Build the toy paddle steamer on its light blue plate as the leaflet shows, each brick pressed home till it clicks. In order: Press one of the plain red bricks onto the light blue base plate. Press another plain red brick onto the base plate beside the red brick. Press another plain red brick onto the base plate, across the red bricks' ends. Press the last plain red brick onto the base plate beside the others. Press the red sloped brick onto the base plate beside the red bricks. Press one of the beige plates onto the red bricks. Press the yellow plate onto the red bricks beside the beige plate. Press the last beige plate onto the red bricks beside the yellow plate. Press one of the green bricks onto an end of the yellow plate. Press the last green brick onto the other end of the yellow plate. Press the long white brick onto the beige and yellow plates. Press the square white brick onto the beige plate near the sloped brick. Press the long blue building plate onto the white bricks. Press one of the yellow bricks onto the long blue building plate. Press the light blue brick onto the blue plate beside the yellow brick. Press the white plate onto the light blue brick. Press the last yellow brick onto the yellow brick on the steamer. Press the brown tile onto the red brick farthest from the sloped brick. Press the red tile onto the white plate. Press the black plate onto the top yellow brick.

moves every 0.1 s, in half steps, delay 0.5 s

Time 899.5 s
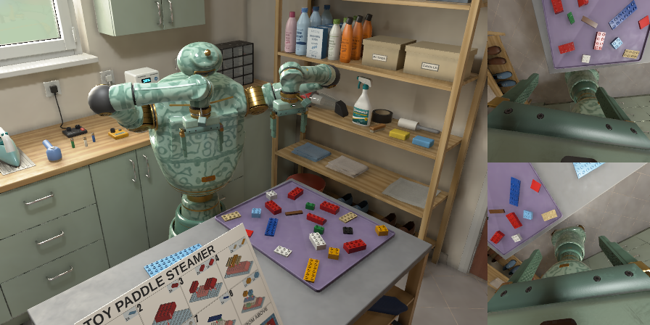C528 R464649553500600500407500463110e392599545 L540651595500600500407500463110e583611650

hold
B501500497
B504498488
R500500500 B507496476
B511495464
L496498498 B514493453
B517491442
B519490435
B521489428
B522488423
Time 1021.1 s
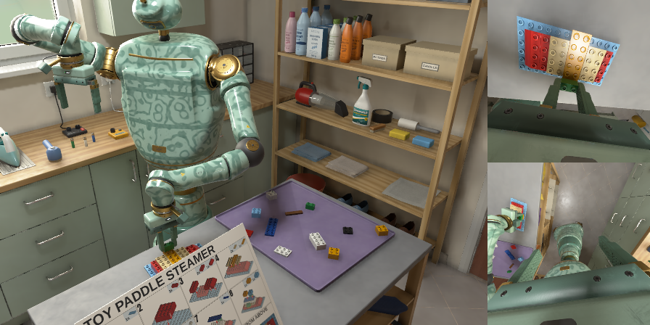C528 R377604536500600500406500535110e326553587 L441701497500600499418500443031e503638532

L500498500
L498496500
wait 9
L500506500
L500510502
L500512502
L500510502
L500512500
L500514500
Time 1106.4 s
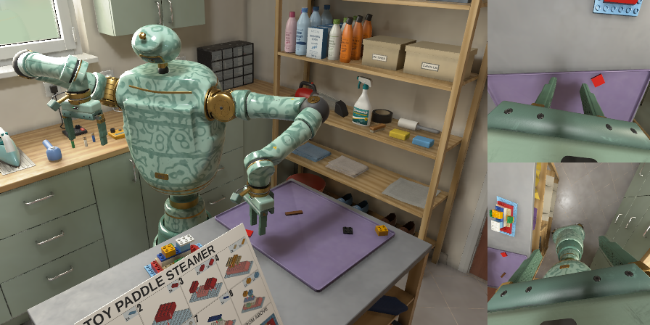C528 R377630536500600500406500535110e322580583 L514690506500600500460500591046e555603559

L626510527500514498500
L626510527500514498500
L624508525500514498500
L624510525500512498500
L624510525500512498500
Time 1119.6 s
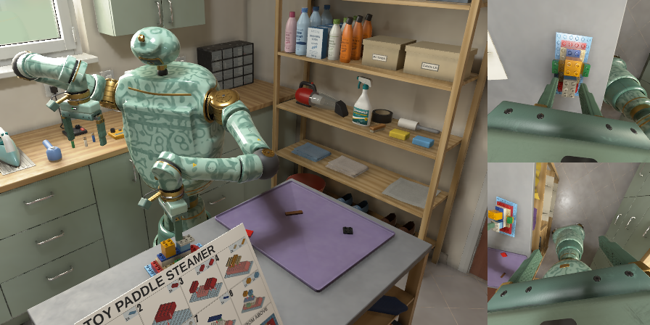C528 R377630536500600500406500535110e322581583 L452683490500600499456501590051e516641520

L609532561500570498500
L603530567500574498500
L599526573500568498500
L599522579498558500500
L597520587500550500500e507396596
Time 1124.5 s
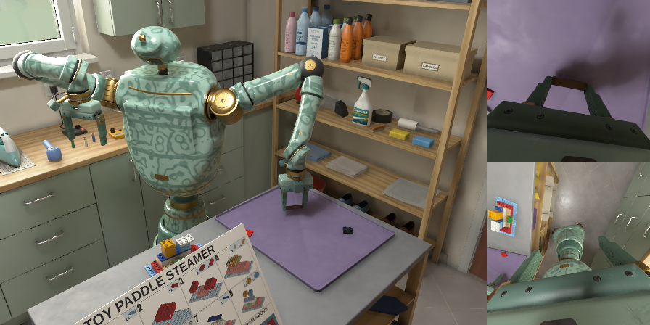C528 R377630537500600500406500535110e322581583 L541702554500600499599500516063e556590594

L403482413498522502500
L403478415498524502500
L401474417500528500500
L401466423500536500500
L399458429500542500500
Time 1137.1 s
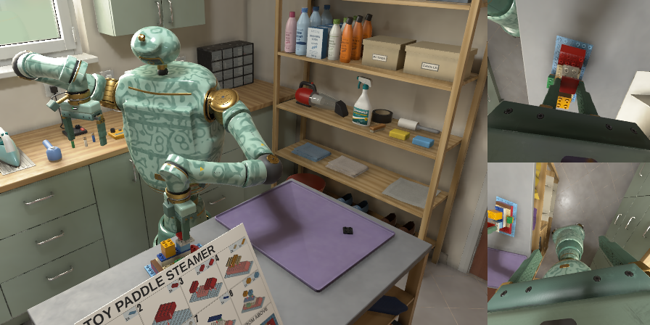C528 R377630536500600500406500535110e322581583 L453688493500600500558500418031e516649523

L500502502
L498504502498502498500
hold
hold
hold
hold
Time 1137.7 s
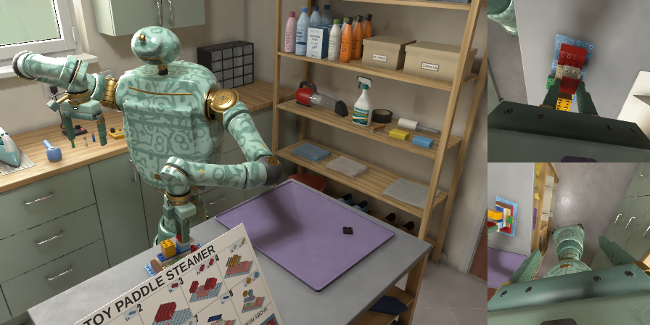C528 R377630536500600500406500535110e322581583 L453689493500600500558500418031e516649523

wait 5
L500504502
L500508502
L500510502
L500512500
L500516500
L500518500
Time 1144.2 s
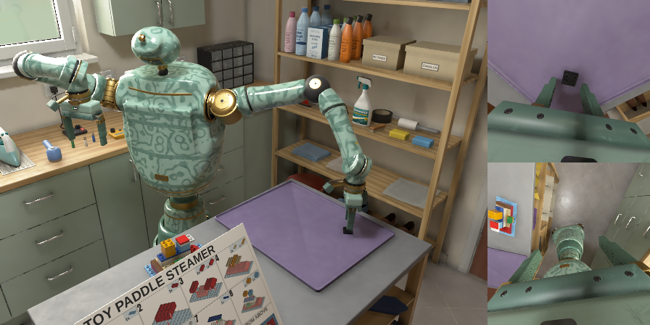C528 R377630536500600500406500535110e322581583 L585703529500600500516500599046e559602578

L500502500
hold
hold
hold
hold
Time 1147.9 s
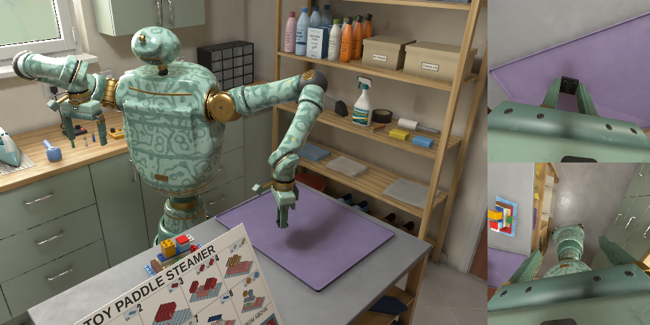C528 R377630536500600500406500535110e322581583 L524689511501600500483500599031e554594565

L426490477502488500500e451668449
L406488469500488498500e427614425
L390488465500486498500e413572413
L380488463498484498500e405544411
L376492463498482500500e399528415
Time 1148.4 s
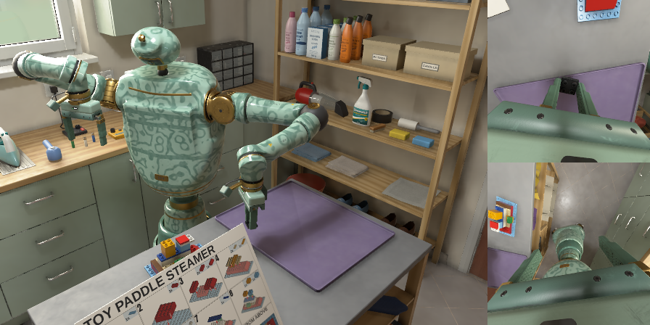C528 R377630536500600500406500535110e322581583 L502685504500600500471499596031e554618554

L374494463500480500500e393518421
L378498465500482500500e393510433
L380500467498484500500e393508445
L400506471498486500500e406510463
L428516481500488502500
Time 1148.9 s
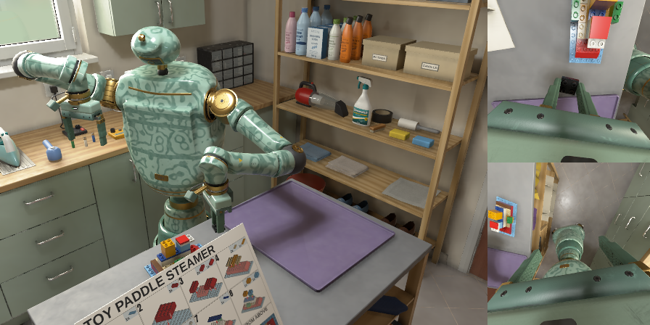C528 R377630536500600500406500535110e322581583 L476683496501600500458500591031e536647536

L460520488500490502500
L486514496
L498508500
hold
hold
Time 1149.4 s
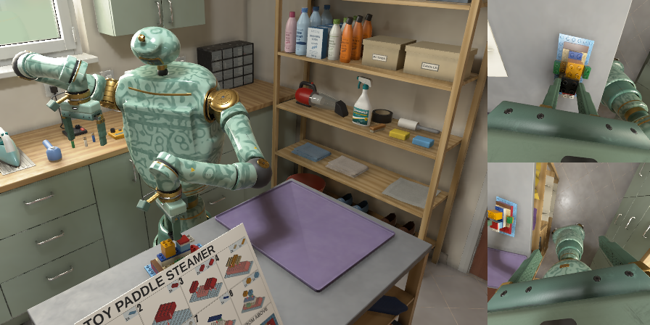C528 R377630536500600500406500535110e322581583 L446683487501600500445500584031e508649519

hold
hold
hold
L502500502
hold
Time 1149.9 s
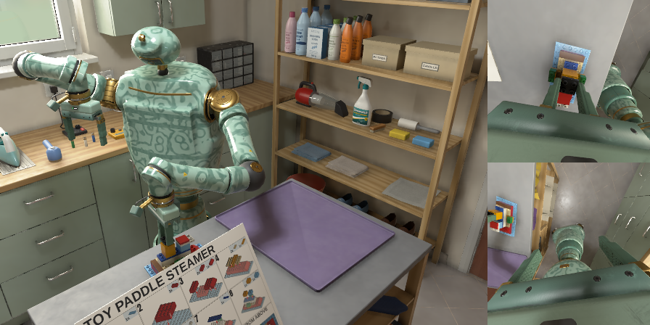C528 R377630536500600500406500535110e322581583 L443686486500600500443500582031e503651519

hold
hold
L500500502498500500500
L500502502498500498500
hold
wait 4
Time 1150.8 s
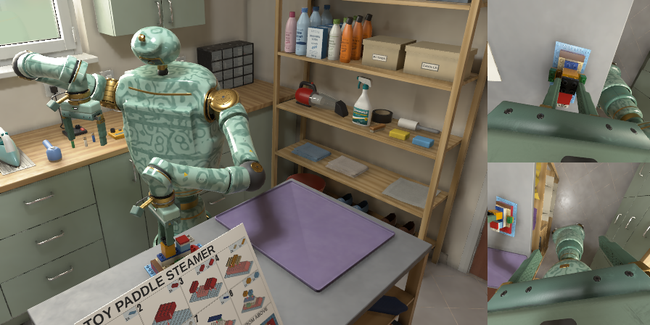C528 R377630536500600500406500535110e322581583 L443686486500600500443500582031e503652519

hold
hold
hold
hold
L498498500498500500500
L498498500498502500500
L498498500
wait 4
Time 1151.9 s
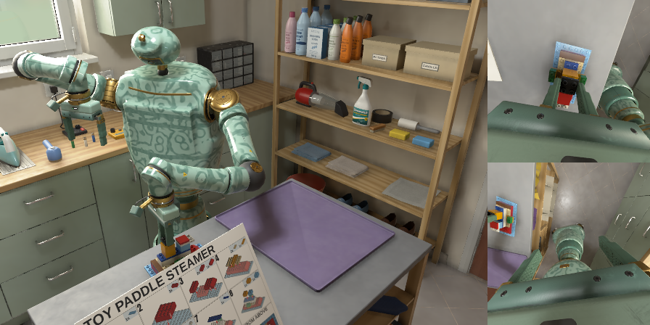C528 R377630536500600500406500535110e322581583 L443686486501600499443502582031e503652519

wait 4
L500504500500498500500
L500508500
L500510502
L500510502
L500516502
L500520502
L500522502
L500522502
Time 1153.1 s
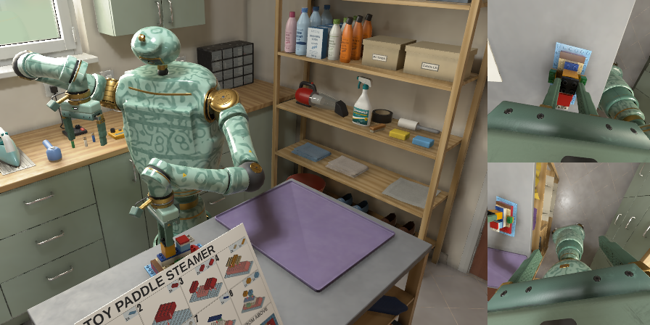C528 R377630536500600500406500535110e322581583 L443687486501600499443502582031e503652519

L500524502
hold
hold
L502512502
L502502502502500500510
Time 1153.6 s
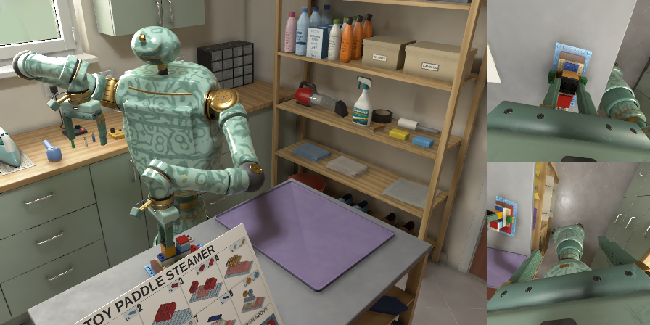C528 R377630537500600500406500535110e322581583 L443688486501600498443502582031e502653520

L502500502502500500507
hold
hold
hold
hold
hold
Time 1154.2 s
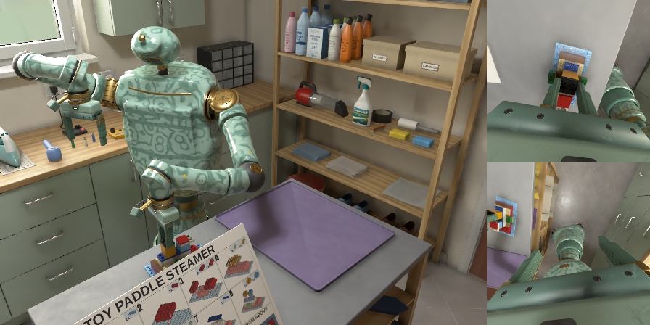C528 R377630536500600500406500535110e322581583 L443688486501600498442502582040e503653519

hold
L500480502
L500458502
L500434500
L500422500
L500416500
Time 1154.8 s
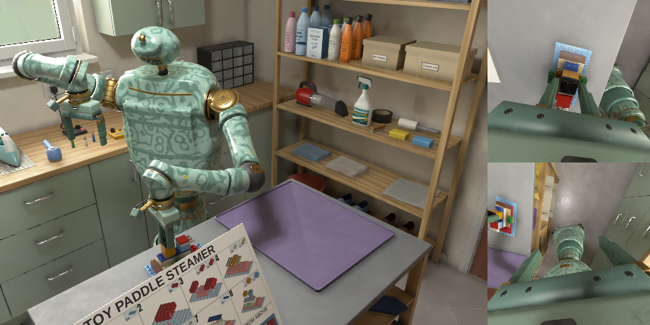C528 R377630536500600500406500535110e322581583 L443688486501600499442501582038e503653519

L500418500e506422482
L500430502500500500500e508428488
L500446502
L500470502
hold
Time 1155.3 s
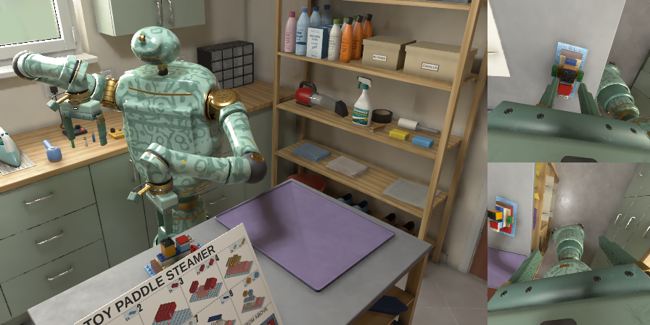C528 R377630536500600500406500535110e322581583 L443674486501600499442501582038e504643516

hold
hold
hold
hold
hold
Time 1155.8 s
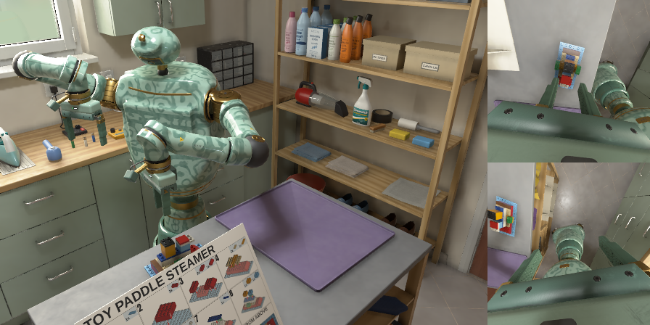C528 R377630536500600500406500535110e322581583 L443661486501600499442501582038e505628513

hold
hold
hold
hold
hold
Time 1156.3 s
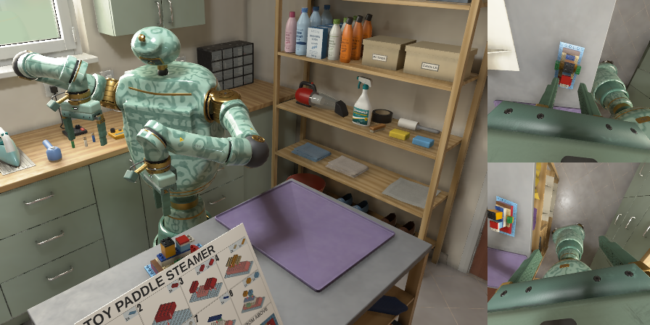C528 R377630536500600500406500535110e322581583 L443661486501600499442501582038e505628513

hold
hold
hold
hold
hold
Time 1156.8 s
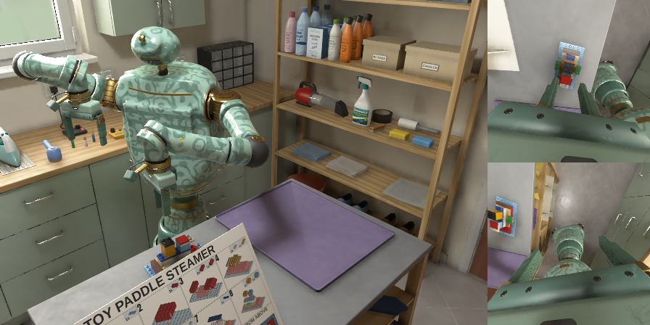C528 R377630536500600500406500535110e322581583 L443661486501600499442501582038e505628513

done
